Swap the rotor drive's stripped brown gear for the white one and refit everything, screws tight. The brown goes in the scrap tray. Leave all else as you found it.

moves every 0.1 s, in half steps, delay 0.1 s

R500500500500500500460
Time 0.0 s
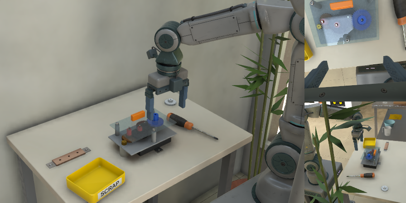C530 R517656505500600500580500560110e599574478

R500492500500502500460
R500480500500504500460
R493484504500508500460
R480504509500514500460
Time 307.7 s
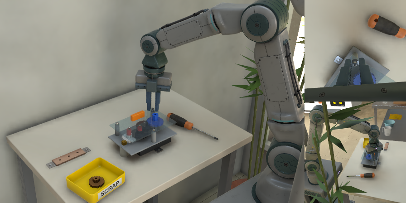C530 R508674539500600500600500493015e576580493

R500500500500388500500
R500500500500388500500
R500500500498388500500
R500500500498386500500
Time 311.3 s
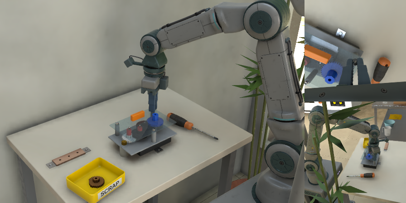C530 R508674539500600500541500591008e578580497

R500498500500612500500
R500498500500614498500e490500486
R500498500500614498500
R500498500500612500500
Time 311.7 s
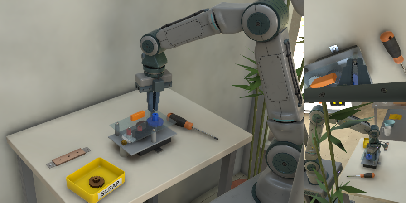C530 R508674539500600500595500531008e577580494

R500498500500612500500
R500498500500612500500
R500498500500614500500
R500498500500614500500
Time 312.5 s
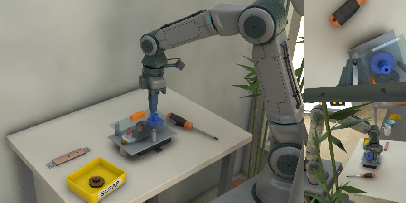C530 R508674539500600500522500402008e574580491

R502500500500598498510
R502500500500520498507
R500500500500436500500
R500500500500394500500
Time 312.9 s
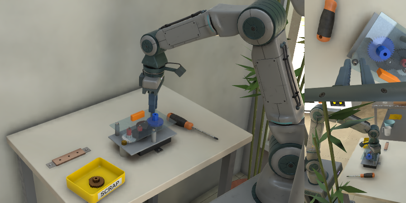C530 R508674539500600500484500401015e573580489

R500500502500388500500
R500500500500388502500
R500500500500386502500
R502498500500386500500
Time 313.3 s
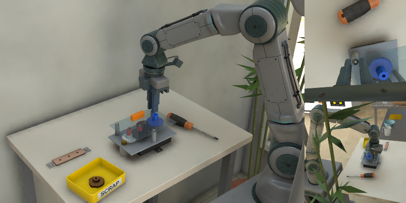C530 R508674539500600500562500421015e575580491

R500498500500388500500
R500500500500388500500
R500500500500388500500
R500500500498388500500
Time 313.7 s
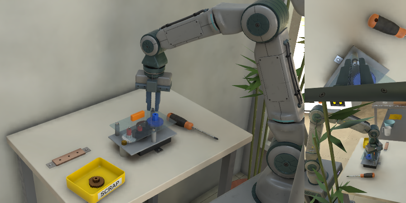C530 R508674539500600500600500493015e576580493

R500500500498386500500
R500500502500386500500
R500500500500388500500
R502500500500388500500
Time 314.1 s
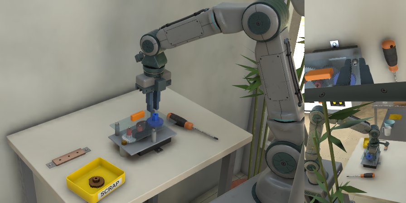C530 R508674539500600500572500569015e577580495

R502500500500388502500
R500500500500388502500
R500500500500386500500
R500500500500386500500
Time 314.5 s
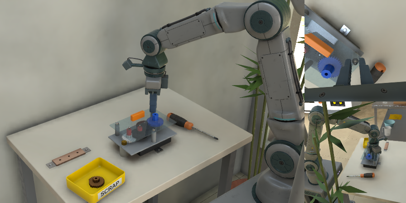C530 R508674539500600500498500600015e578580497

R500500500500388500500
R500500502500388500500
R500500500500388500500
R500500500500386500500
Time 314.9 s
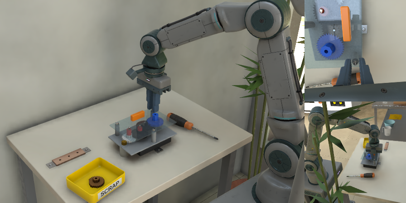C530 R508674539500600500425500566015e579580499

R500500500500386500500
R500500500498388500500
R500500500498388500500
R500500500500388500500
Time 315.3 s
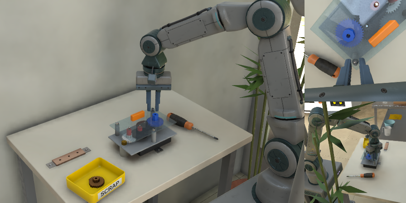C530 R508674539500600500401500488015e581580501

R500500500500394500500
R502500500500434500500
R500500500500476500500
R500500500
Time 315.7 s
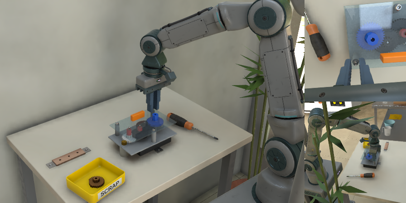C530 R508674539500600500425500434015e582580503

hold
R500500500500508500485
R500500500500546500500
R500500500500588500500
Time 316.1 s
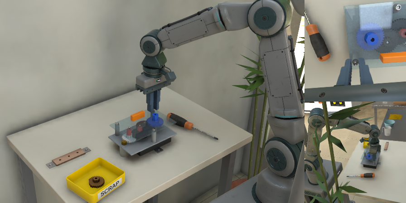C530 R508674539501600500421500438008e582580503

R500500500500608502500
R500500500500612500500
R500500500500614500500
R500500502500614500500
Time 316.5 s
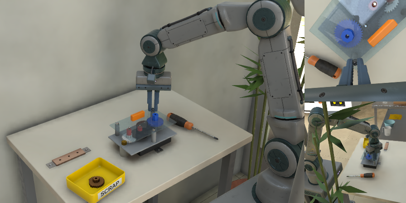C530 R508674539500600500401500512008e581580501

R500500500500612500500
R502500500500612498500
R502500500500614498500
R502500500500614498500
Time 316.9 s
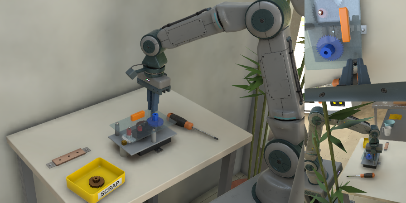C530 R508674539500600500442500581008e580580499

R502500500500612498500
R502500500500612498500
R502500500500612498500
R502500500500614500500
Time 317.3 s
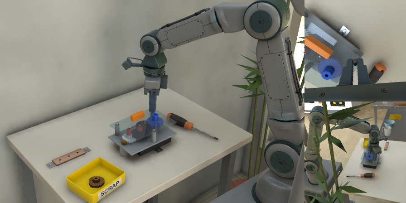C530 R508674539500600500521500598008e578580497

R502500500500614500500
R502500500500612498500e490502486
R502500500500612498500
R500500498500612500500
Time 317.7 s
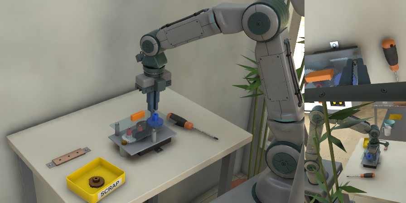C530 R508674539500600500587500550008e577580495

R500500498500612500500
R500500498498614500500
R500500498498614500500
R500500498500612498500
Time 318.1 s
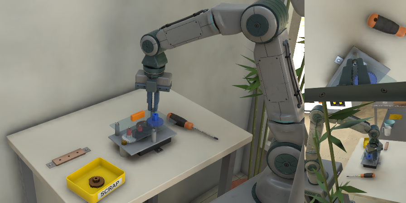C530 R508674539500600500595500469008e576580493

R500500498500612498500
R500500498500612500500
R500500498500614500500
R500500498500614500500
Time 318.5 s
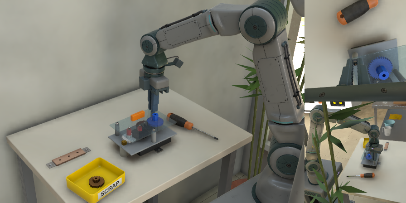C530 R508674539500600500542500409008e574580491

R498500499500612500500
R498500499498596500510
R498500499498520500507
R498500499500438500500
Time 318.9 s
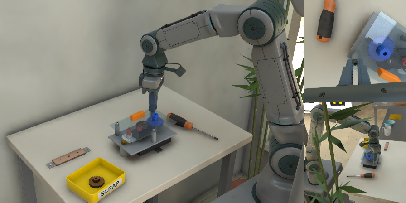C530 R508674539500600500472500404018e573580489

R500500502500396500500
R502500501500388502500
R502500500500386502500
R500500500500386500500
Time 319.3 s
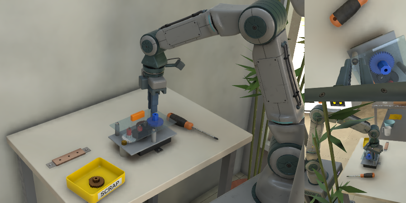C530 R508674539500600500544500410015e574580491

R499500502500388500500
R500500500500388500500
R502500500500386500500
R500500500500386500500
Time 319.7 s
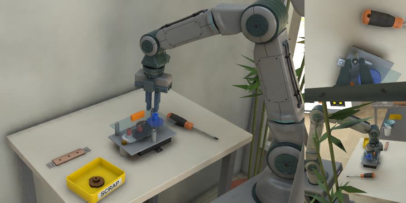C530 R508674539500600500596500472015e575580493

R500500500498388500500
R500500500498388500500
R500500500500388502500
R500500500500388502500
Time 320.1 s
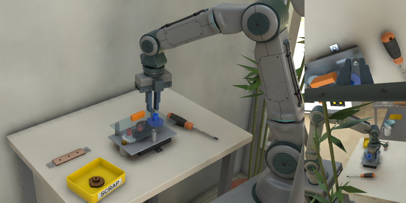C530 R508674539500600500585500552015e577580495

R500500500500388500500
R500500502500386500500
R500500500500386500500
R502500500500388500500
